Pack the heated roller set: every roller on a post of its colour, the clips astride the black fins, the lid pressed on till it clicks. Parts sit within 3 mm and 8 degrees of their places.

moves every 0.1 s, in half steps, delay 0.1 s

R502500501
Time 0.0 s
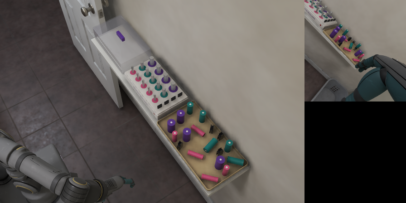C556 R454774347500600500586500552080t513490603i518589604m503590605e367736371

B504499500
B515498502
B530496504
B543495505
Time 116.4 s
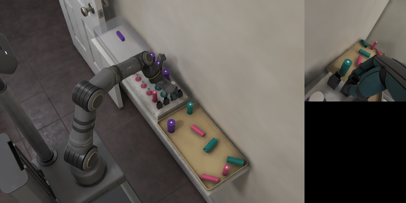C556 R505813467527595517558498419009t513527605i518549605m504548606e431743420

hold
R501510498500498500500t500517494i499490496m500493497
R501518498t502526489i498484493m500490495
R501528498t502529486i498482491m501489494
R501536498500498500500t502529486i499481491m501488494
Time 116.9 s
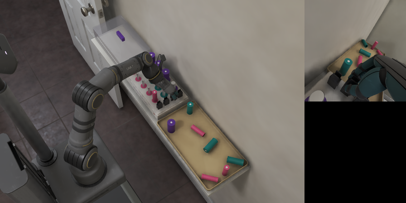C556 R505814467527595518559498419008t513527604i517549605m503548606e431743420

R501540498500496500500
R501542498
R501538498
R501532498
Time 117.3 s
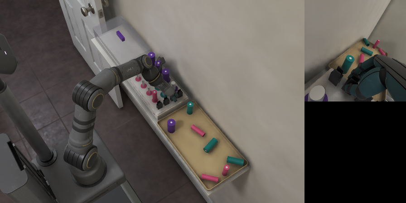C556 R505817467527594518560498420007t514528604i519548605m504547605e431744420

hold
hold
hold
R503512499499500502500t501522491i498486494m500491496
R500502500500500500500t500508498i499495499m500497499
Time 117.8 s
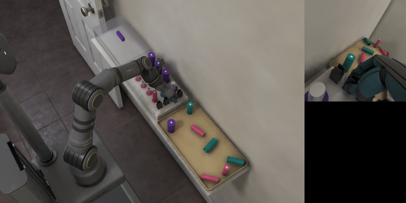C556 R505819467528594519560498420007t515528604i519548605m504547605e431744421

R499498502t500499500i500501500m500501500
R499494502t500499500i500501500
R499470502t500498500i500502500m500502500
R502438501t500498500i500502500m500502500
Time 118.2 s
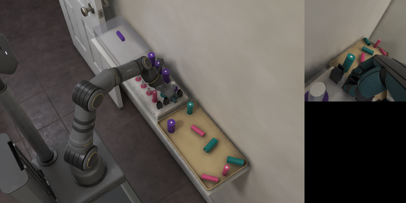C556 R504818467528594519560498420011t515526604i519550606m503549606e431744420

R506406492t500495499i500505499m500507499
R514396475t499490500i500512499m500512499
R533418445t498488500i499515499m500515499
R552452412i499511500m500511500
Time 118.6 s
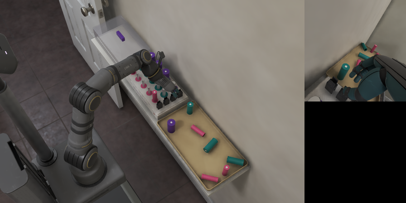C556 R505805466528594519560498420027t514519604i519559605m503559605e429742417

R566484387501498498500
R574504376504496497500
R574516371506492496500
R574524371510490493500
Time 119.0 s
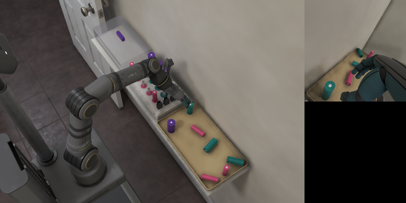C556 R515802450528594520561499421042t513512604i518567605m503567605e428739409

R574530371512488493500
R573536373512486493500
R572544375513486491500
R568554377513486491500
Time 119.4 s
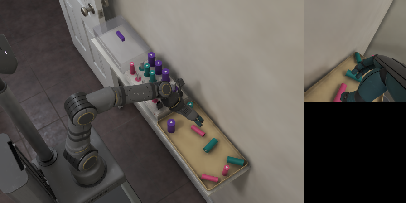C556 R527807431530591528566501425042t513512604i518567605m503567605e427738403

R562564390511488492500
R553570406511488492500
R539568432508490493500
R525562456507492494500
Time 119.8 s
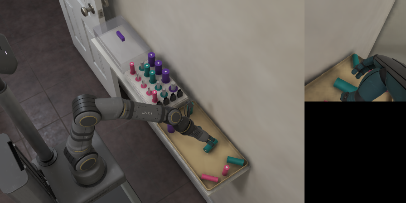C556 R536816415531588535572503430042t513512604i518567605m503567605e432739402

R513542477
hold
hold
hold
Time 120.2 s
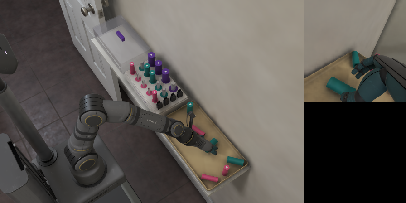C556 R538823411532587538574503432042t513512604i518567605m503567605e437740403

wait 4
R502500501
hold
hold
R499518502t500506500i499495500m500495500
R499536502502502501500
R499548502m500495500
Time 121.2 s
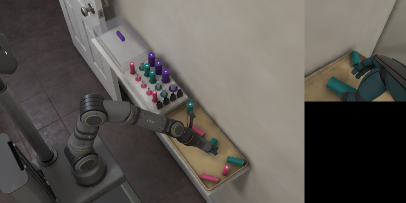C556 R538823411532587538573503432041t513513604i518566605m503566605e437740404

R499546502t500504500i500496500m500495500
R500532500500502500500t500503500i500496500m500495500
Rt500503500m500495500
Rt500504500i500496500m500495500
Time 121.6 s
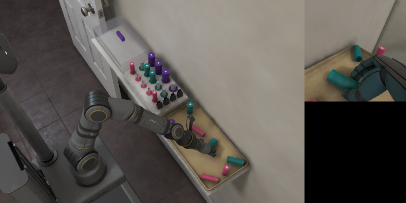C556 R538830411532586539573504432028t513518604i517560605m503559605e440743409

Ri500496500m500495500
Rt500499500m500501500
Rm500501500
Rt500506499m500498499
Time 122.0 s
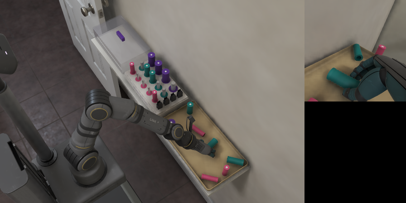C556 R538831411532586538573503431024t513519605i517556605m503556606e440743410

Rt500512498i500496499m500495499
Rt501516496i500493498m500494498
Rt501514497
R500498500i500492498m500494498
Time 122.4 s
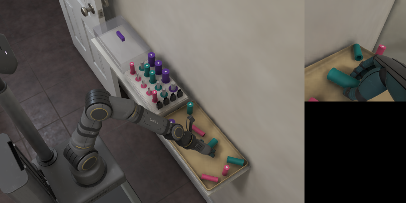C556 R538831411532587538573503431022t513521604i518556605m503556605e440743410

R499482502494496499500
R498462504487490500500
R494442513475482502500
R488430521466478502500
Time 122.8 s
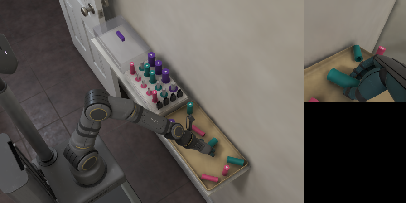C556 R538829411532587537574502432021t513522604i518555605m503555605e439742409

R479426535461474504500
R474430545458472505500
R468436554456470504500
R465444561456470504500
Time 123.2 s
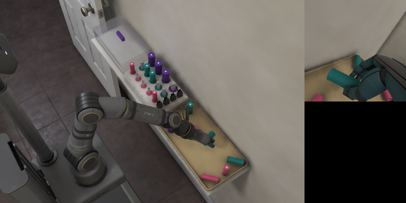C556 R535819415527593524582491443021t513521604i518555605m503555605e433739405

R463450564456470504500
R461456565458470505500
R459460569458470505500
R458464571458470505500
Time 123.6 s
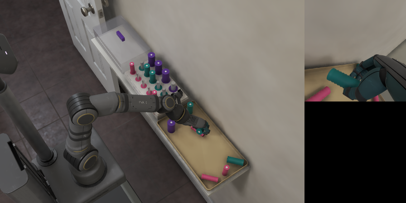C556 R529811424523597505590481460021t513521604i518555605m503555605e428738403

R457468573456470504500
R455472572456470504500
R455474572456470504500
R454476574456470504500
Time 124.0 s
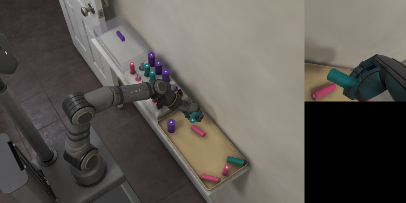C556 R524806433521597489594477477021t513521604i518555605m503555605e426737404

R454478575456470504500
R454480575456470504500
R452482575458470505500
R452484575458470505500
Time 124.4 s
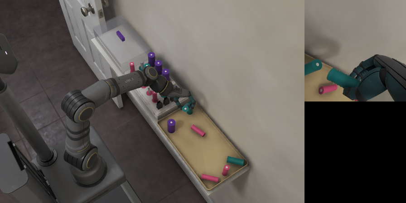C556 R515802445524592468597475501021t513521604i518555605m503555605e425738406

R452486575458470505500
R452490575456470504500
R452492575456470504500
R452494575456470504500
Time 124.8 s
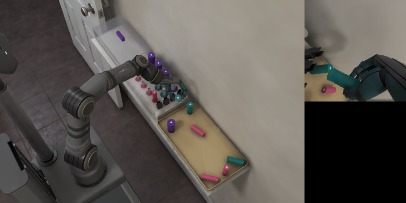C556 R508799456528583452596480522021t513521604i518555605m503555605e425739411

R452494575458470505500
R453496573458470505500
R454500569461472504500
R458506562463474503500
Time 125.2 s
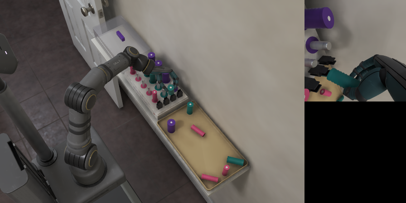C556 R501798465535572440592488538021t513521604i518555605m503555605e425741417

R466512548470480503500
R478516534477484502500
R487514518
hold
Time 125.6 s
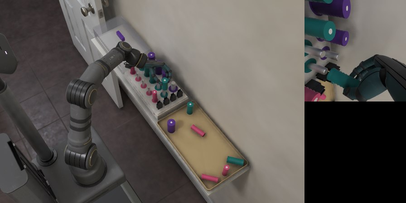C556 R495799475543560432585499552021t513521604i518555605m503555605e425743423

R499504502
hold
hold
hold
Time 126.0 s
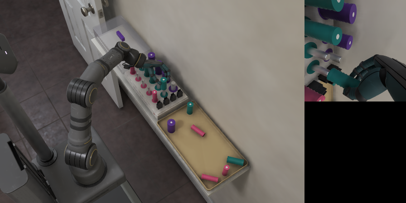C556 R494800476544558431584500554021t513521604i518555605m503555605e425744424

hold
R503500499495500502500
R504504500489500504500
R504508500489500504500
R503512499492500503500
R503514499
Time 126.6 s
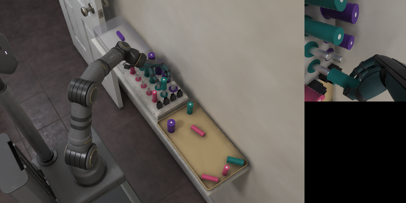C556 R494801476543556429584503554021t513521604i518555605m503555605e425745425

R501514498
R501516498
R501516498
R503516499
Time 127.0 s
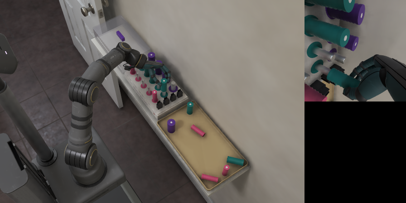C556 R494803476543555428584505554021t513521604i518555605m503555605e426745426

R503516499
R503516499
R501516498
R501516498
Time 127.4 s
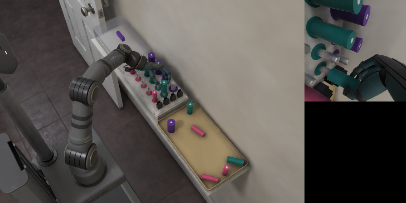C556 R494805476543555428584505554021t513521604i518555605m503555605e426746427

R501516498
R501514498
R501514498
R503514499
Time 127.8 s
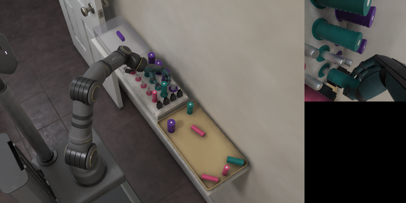C556 R494808476543555428584505554021t513521604i518555605m503555605e426746428

R503516499
R503516499
R501516498
R501514498
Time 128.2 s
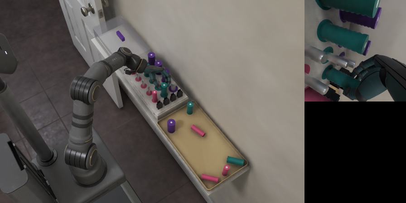C556 R494810476543555428584505554021t513521605i518555605m503555605e427747429

hold
hold
hold
hold
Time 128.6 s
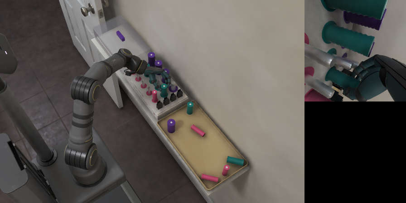C556 R494812476543555428584505554021t513521605i518555605m503555605e427747429

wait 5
Rt500508498i499496499m501497499
R501498498t500501500i500499500m500499500
R501496498t500499500i500501500m500501500
R502490496t500499500i500502500m500502500
R502466496t500498500i500502500m500503500
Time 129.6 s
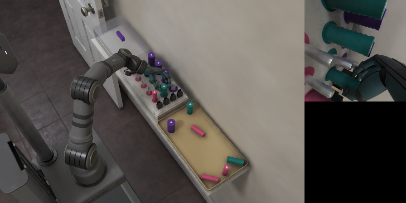C556 R494812476543555428584505554024t513520605i518557605m503556605e427747429

R505444494503500499500t500498500i500503500m500503500
R519440474516496494500t500495500i500505500m500506500
R537454449528490491500i500505500
R555476424539486487500t499497500
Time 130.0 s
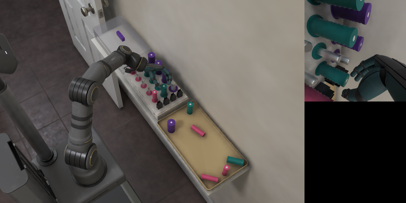C556 R496805475544557431584502555032t513517605i518561605m503561605e426745426

R566492412544482490500
R573506400545480494500
R579518393546476502500
R582528386541474511500
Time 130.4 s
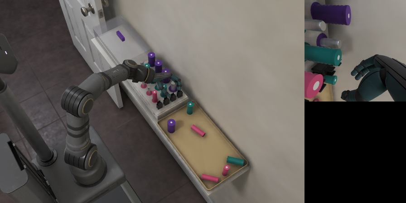C556 R506804462553568450578484561036t513515605i518563605m503563605e424739412

R585536385537474520500
R582546386525474527500
R580556391514476531500
R572568403502482529500
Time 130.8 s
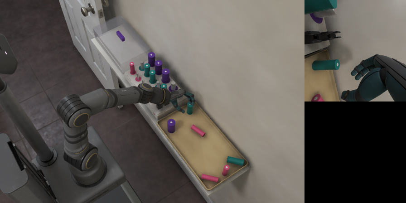C556 R519810446552580470571480567036t513515605i518563605m503563605e423737401

R564576420494486526500
R546576444492492521500e549520556
R530566465e532522568
R516542485496498505500e515518558
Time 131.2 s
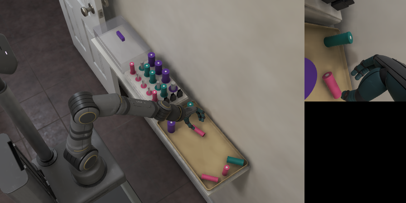C556 R528820434543586472568489572036t513515605i518563605m503563605e430738405

Re505510537
hold
hold
hold
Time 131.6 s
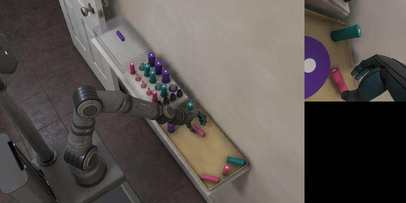C556 R529825433541586471568492573036t513515605i518563605m503563605e431740412

hold
hold
R498516504499500502500t500505500i500497500m500497500e500508524
R495532506t500507500i500495500m500495500
R493542510499498502500i500495500m500495500
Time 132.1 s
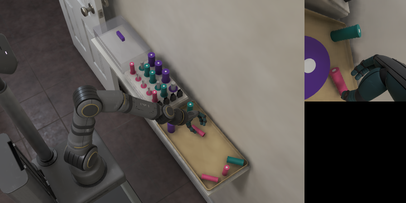C556 R529825433541586471568492573036t513515605i518563605m503563605e431741412

R494538508t500506500i500495500m500494500
R496526505t500505500i500495500m500494500
Rt500505500i500495500m500494500
Rt500505500i500495500m500494500
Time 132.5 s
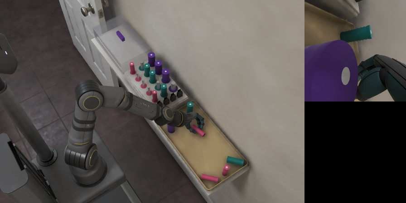C556 R528831434541586471567493574020t513523605i518556605m503556606e431744421

Rt500502500i500499500m500499500
Rt501507498i500497499m500498499
Rt502512496i500494498m501496498
Rt502514495i500491497m501494497
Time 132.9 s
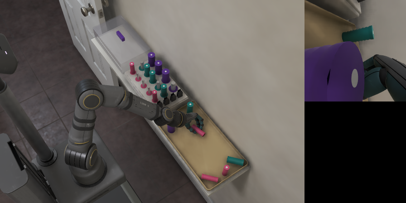C556 R528832434541586471567493574017t512525605i518555606m503554606e431744422

hold
Rt502514496i499490497m500493498
Ri499491497
R500496500
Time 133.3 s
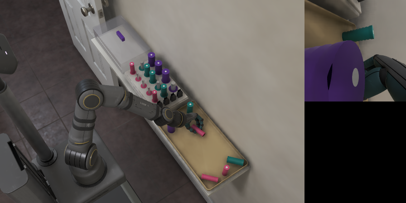C556 R528832434541586471567493574015t513526604i518554605m504554605e431744422

R500474500
R500454500502502501500
R497448501503502504500e505468401
R498446504504502502500e505472394
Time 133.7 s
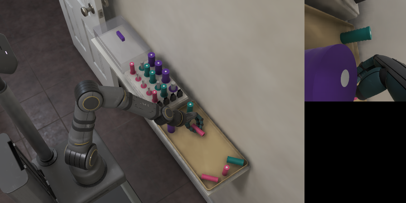C556 R528831434541586471567493574015t513525605i517553605m503553606e431743418

R497448505e502480406
R497448507504500497500e493486430
R494454508504500500500
R494460508
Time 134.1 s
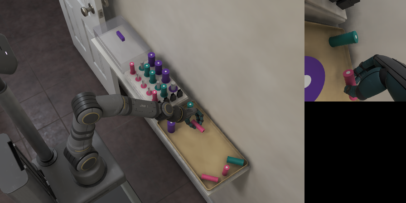C556 R528823435540587472568493573015t513525605i517553605m503553606e432739403

R494462508505500503500
R488460512506498505500
R472442527515500511500
R455424545524500515500
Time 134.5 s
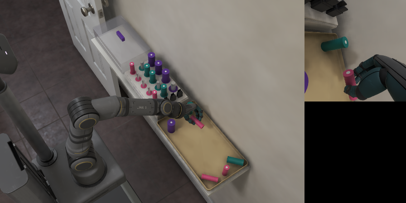C556 R526817436539588474568491572015t513525605i517553605m503553606e429738399

R443422560532500522500
R439430564537502524500
R447448557541506526500
R455460549544510525500
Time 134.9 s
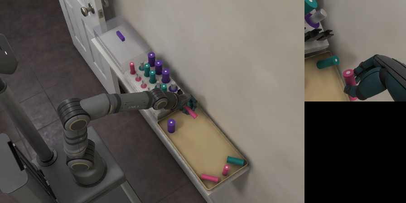C556 R519805443530594486570488570015t513525605i517553605m503553606e422736397

R460468543544512525500t500514496
R462474539544514525500
R462478539544514525500
R461482541543516527500
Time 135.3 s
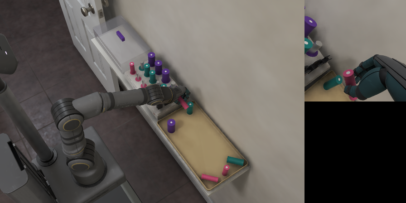C556 R511800451518598506576482563015t513525605i517553605m503553606e417736397

R458484542543516527500
R455484545543516527500
R451486548544516525500
R450488550542518524500
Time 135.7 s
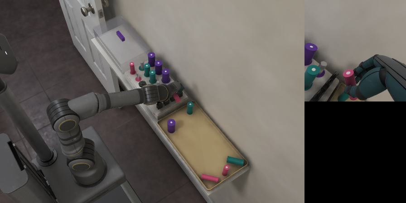C556 R505797457507597525582481553015t513525605i517553605m503553606e414736396

R446490554541518526500
R442492557541520526500
R437494563541520526500
R431496567539522525500e466504497
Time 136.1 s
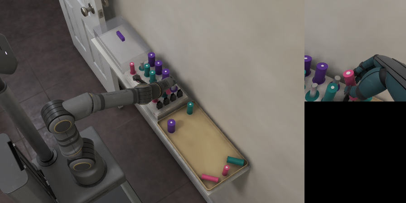C556 R495795467497588548590482540015t513525605i517553605m503553606e410736395

R425500575536524526500
R417504583535526525500
R409510590533528524500
R406516593529528523500e487502505
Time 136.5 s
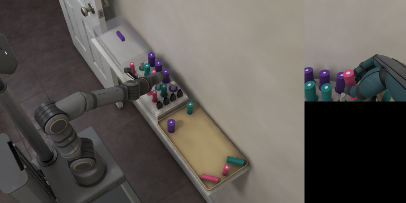C556 R484794479493576565596488525015t512525605i517553605m503553606e405737395

R409524590523528522500e498500514
R419534579517524519500
R443540555513518515500
R467538533
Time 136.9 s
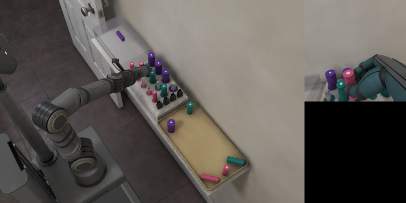C556 R470797493495566575600497509015t512525605i517553605m503553606e404737396

R486528516
R495516506504502502500
hold
hold
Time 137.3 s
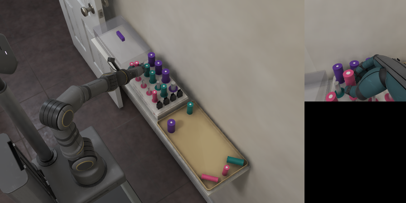C556 R466802497496563578600500505015t512525605i517553605m503553606e409736398

hold
hold
R504500497501500498500
R504504495507500494500
